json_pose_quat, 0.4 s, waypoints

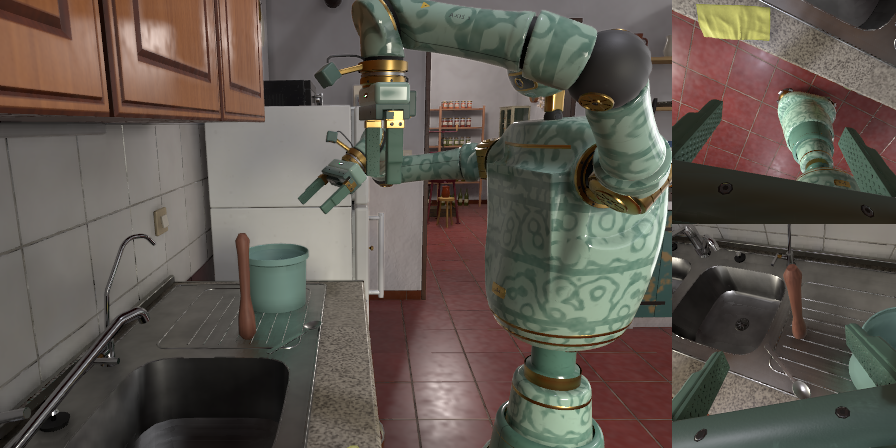R 550 -111 304, 75 23 -62, 32 -95 4, 110. L 493 292 409, 1 0 -100, 0 -100 0, 110. Camera 665 983 475, -15 -97 -20, -99 15 -2
{"right": {"position": [0.550, -0.111, 0.304], "rotation": [0.054, -0.887, -0.156, -0.432], "gripper": 0.110}, "left": {"position": [0.493, 0.292, 0.409], "rotation": [0.000, -1.000, -0.001, -0.003], "gripper": 0.110}}

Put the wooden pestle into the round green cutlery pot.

{"right": {"position": [0.537, -0.127, 0.283], "rotation": [0.046, -0.915, -0.106, -0.387]}, "left": {"position": [0.492, 0.292, 0.409]}}
